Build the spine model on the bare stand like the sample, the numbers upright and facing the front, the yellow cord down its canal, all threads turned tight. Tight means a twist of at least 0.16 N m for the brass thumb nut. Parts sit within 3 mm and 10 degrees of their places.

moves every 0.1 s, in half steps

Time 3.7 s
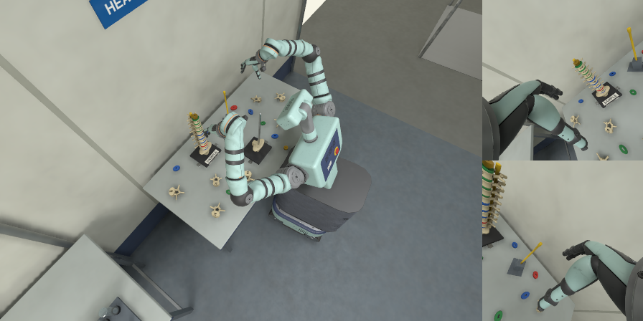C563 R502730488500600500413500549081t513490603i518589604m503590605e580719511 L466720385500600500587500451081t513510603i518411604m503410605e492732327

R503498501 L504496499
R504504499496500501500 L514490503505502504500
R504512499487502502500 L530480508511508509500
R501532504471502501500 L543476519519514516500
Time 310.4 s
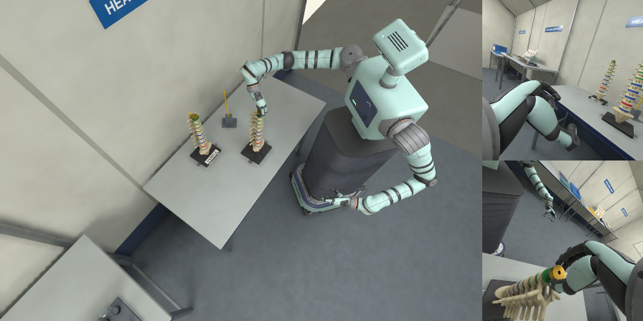C563 R513740436500600500540500408025t512519604i520557605m505556605e548723505 L594797353444539573582520553035t513493593i513428593m505463562e703772361

R501496502500504500500t501508499i499497500m500498499
R502496503500504500500t501509499
R503498501500512500500t501507499
R503498501500550500500t501508498i500495499m500496498e512520531
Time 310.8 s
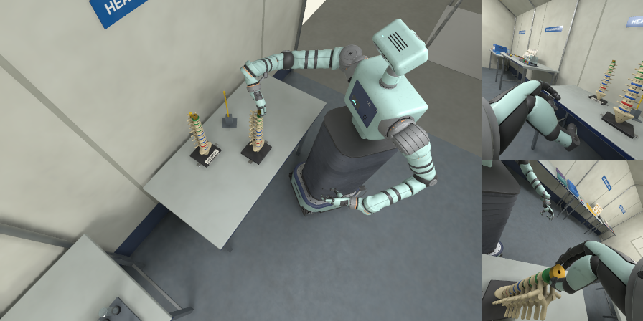C563 R513740436500600500535500406022t512522604i519556605m505556605e548724506 L593797353444539573582520553035t513493593i513428593m505463562e703772361

R503498501501592502500t501510497m500495498
R504496502501612502500t502512497i500494498m500495498
R504496502498616501500t503513496i499493498m499494498e514490549
R504496499498616501500t504514496i499492498m499493498
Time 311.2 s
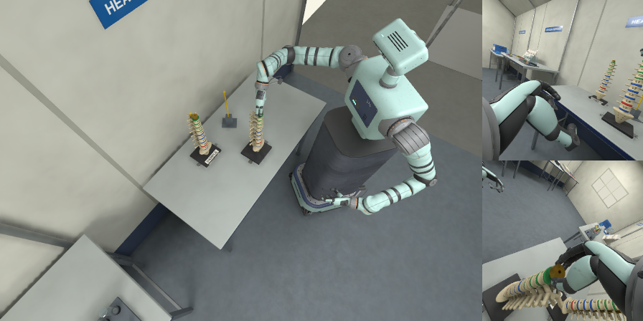C563 R513741437500600501460501408020t511523604i520555605m505555604e552725517 L594797353444539573582520553035t513493593i513428593m505463562e703772361

R503496498498616501500t504515496
R503496498498616501500e487452482
R503496498500616500500
R503496498500616500500i498492497
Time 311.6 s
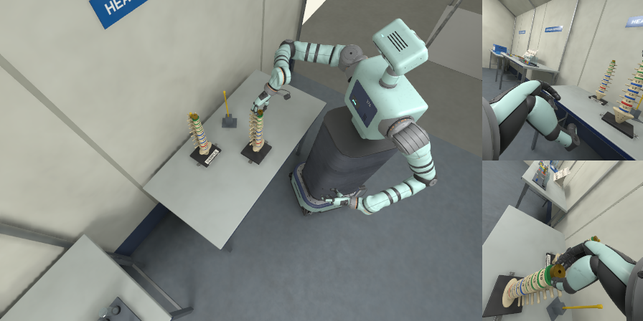C563 R513741436501600500404501472019t511523604i520555605m505555605e549714514 L594797353444539573582520553035t513493593i513428593m505463562e703772361

R502496499501608502500
R502494499502568503500
hold
R501496502500504500500
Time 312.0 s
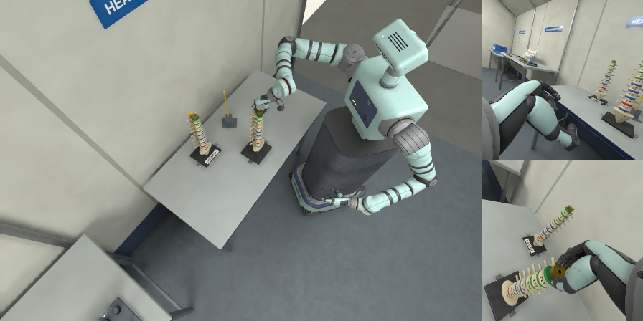C563 R513741436499600500403499524020t511523604i519555605m505555605e547703505 L594797353444539573582520553035t513493593i513428593m505463562e703772361

hold
Rt504511497i499493498m500495498
Rt501504499i500498499m500498499
R502496499502498499500t499500500i500501500m500501500
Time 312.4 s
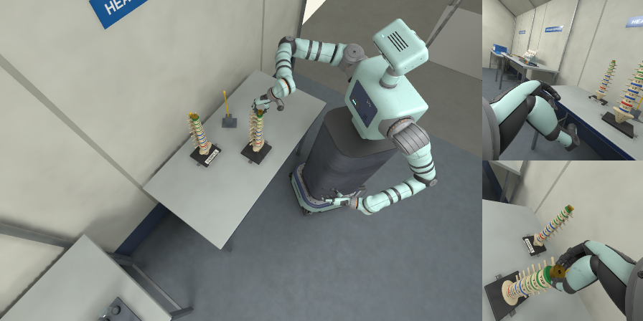C563 R513741436500600500403500524020t511522604i520555605m505555605e547703505 L594797353444539573582520553035t513493593i513428593m505463562e703772361

R503496501500496500500t499499500i500501500m500502500
R503496501500488500500t500499500i500501500
R503496501500450500500
R503498501500406500500
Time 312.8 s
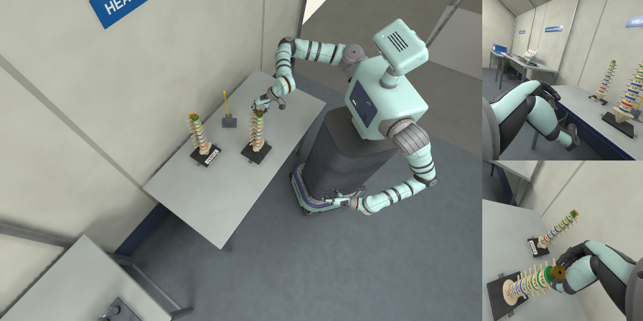C563 R513740436500600500400500506024t511521604i520557605m504558605e547707508 L594797353444539573582520553035t513493593i513428593m505463562e703772361

R504498502500388500500e520582561
R502498503500384500500
R501498504500382500500
R501498502498382501500
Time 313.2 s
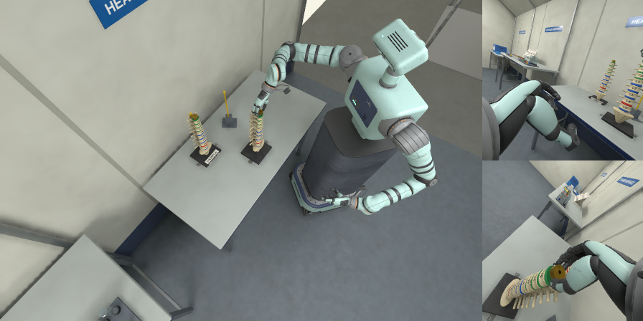C563 R513740436501600501431501428025t511521604i520558605m504558605e551721518 L594797353444539573582520553035t513493593i513428593m505463562e703772361

R502498499498384501500e498534480
R503498501500384500500
R503498501500382500500
R502496499498390501500
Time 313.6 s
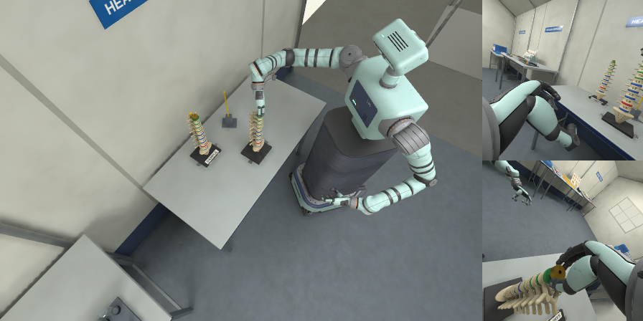C563 R513741436501600500512500401025t511520604i520557605m505557605e549725511 L594797353444539573582520553035t513493593i513428593m505463562e703772361

R503496501498432501500
R503496501501476502500
Rt499502499
hold
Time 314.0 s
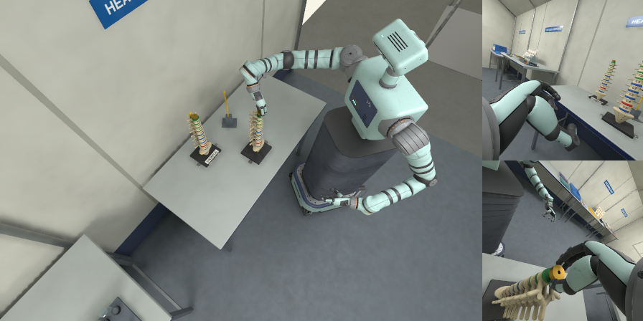C563 R513740436500600499541499409025t511519604i520557605m505557605e548723505 L594797353444539573582520553035t513493593i513428593m505463562e703772361

Rt501500500i500499500m501498500
Rt502499501i500497501m501496501
R503498501500502500500
R503498501500504500500i500496500m500501500
